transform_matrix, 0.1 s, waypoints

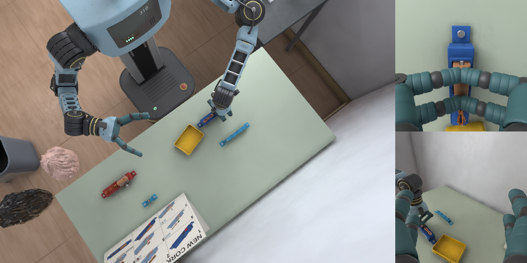R 420 -222 331, 74 67 -8, 67 -74 4, 112, tips 19 -66 131, 19 66 131, -19 66 131, -19 -66 131. L 481 94 32, 1 1 -100, 100 -2 1, 0, tips 19 4 105, 19 -5 105, -19 -5 106, -19 5 105. Base. Camera 625 -144 1221, -11 8 -99, 62 78 0
right matrix: 0.034 0.672 0.740 0.420 0.083 -0.740 0.668 -0.222 0.996 0.038 -0.081 0.331; gripper: 0.112; thumb: 0.019 -0.066 0.131; index: 0.019 0.066 0.131; middle: -0.019 0.066 0.131; ring: -0.019 -0.066 0.131
left matrix: 0.025 1.000 0.010 0.481 1.000 -0.025 0.009 0.094 0.009 0.010 -1.000 0.032; gripper: 0.000; thumb: 0.019 0.004 0.105; index: 0.019 -0.005 0.105; middle: -0.019 -0.005 0.106; ring: -0.019 0.005 0.105
base: 0.000 0.000 0.000

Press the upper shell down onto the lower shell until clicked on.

right matrix: 0.037 0.672 0.740 0.423 0.084 -0.740 0.667 -0.221 0.996 0.037 -0.084 0.331
left matrix: 0.025 1.000 0.003 0.480 1.000 -0.025 0.014 0.095 0.014 0.002 -1.000 0.016; thumb: 0.019 -0.007 0.097; index: 0.019 0.013 0.090; middle: -0.019 0.012 0.091; ring: -0.019 -0.013 0.091
base: 0.001 0.000 0.000
